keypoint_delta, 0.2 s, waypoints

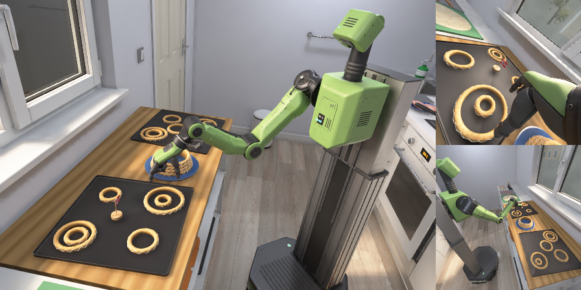R -151 668 906, -4 100 -2, -94 -4 -35, 59, tips 15 -4 125, 15 97 125, 6 43 74, -10 41 66. Base. Camera 758, 4 49 87, 100 -7 0

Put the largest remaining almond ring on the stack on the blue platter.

R506521484506501502487498499t500493499i500506499m499500500r500500500 B500500501
